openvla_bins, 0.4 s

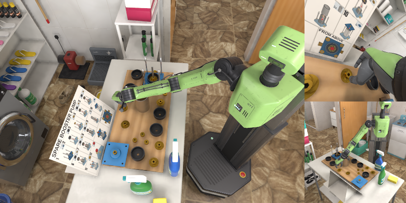R -192 15 1304, 15 42 90, -84 -42 34, 19, tips 15 23 124, 15 70 125, 6 43 75, -10 40 67. Base. Camera 1169, -7 -54 -84

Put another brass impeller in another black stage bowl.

129 127 130 128 128 130 51 128 128 128 128 128 128 128 128 128 128 128 128 128 128 128
